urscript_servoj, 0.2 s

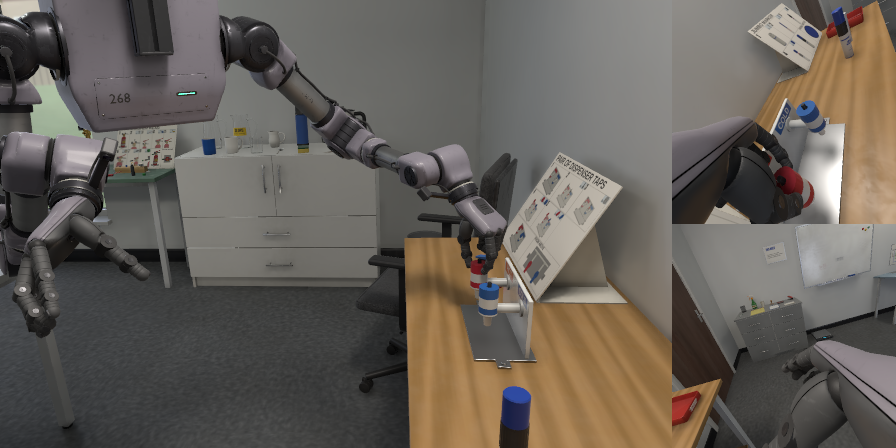R joints -8 5 143 164 82 -97, 455 -212 289, 68 29 -67, 38 -93 -2, 96, tips 15 -12 123, 26 105 124, 5 106 125, -16 106 122, -40 102 103. L joints -13 49 103 39 -50 13, 438 495 122, 0 0 -100, -100 0 0, 15, tips 17 -25 124, 22 -66 124, 5 -45 63, -12 -43 56, -28 -40 51. Torso joints 557. Base. Camera 1054 -288 525, -78 55 -30, 58 81 -5
servoj([-0.1453, 0.0941, 2.4907, 2.8537, 1.4238, -1.6904]) # right
rq_move(0) # right
set_thumb([0.015, -0.012, 0.123]) # right
set_index([0.026, 0.105, 0.124]) # right
set_middle([0.005, 0.106, 0.125]) # right
set_ring([-0.016, 0.106, 0.122]) # right
set_little([-0.040, 0.102, 0.103]) # right
servoj([-0.2307, 0.8526, 1.8061, 0.6830, -0.8653, 0.2346]) # left
rq_move(214) # left
set_thumb([0.017, -0.025, 0.124]) # left
set_index([0.022, -0.066, 0.124]) # left
set_middle([0.005, -0.045, 0.063]) # left
set_ring([-0.012, -0.043, 0.056]) # left
set_little([-0.028, -0.040, 0.051]) # left
set_torso([0.557])
set_base([0.000, 0.000, 0.0000])

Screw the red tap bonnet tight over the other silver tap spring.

servoj([-0.1432, 0.0820, 2.4882, 2.8484, 1.4200, -1.6984]) # right
servoj([-0.1951, 0.9157, 1.7478, 0.9615, -0.8424, -0.1132]) # left
rq_move(255) # left
set_thumb([0.014, -0.051, 0.115]) # left
set_index([0.020, -0.047, 0.118]) # left
set_ring([-0.012, -0.042, 0.056]) # left
set_little([-0.027, -0.039, 0.052]) # left
